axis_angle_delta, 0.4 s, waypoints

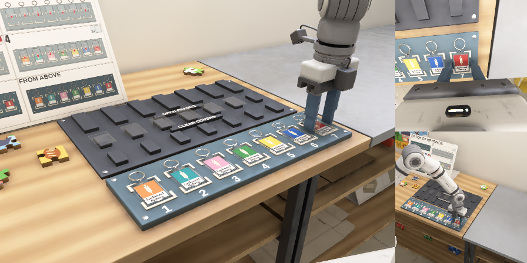R 541 -191 15, 0 0 -100, 36 -93 0, 44. Camera 0 197 317, 85 -23 -47, -24 -97 2

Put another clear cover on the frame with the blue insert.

position: 0.1 0.1 0.8
